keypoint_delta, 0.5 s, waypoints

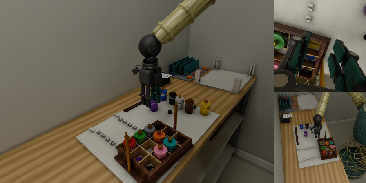R 38 356 630, -1 100 0, 75 1 66, 44. Base. Camera 1390, -3 44 90, 100 6 0

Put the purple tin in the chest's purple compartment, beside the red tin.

R527546679501500500501500500 B500500500
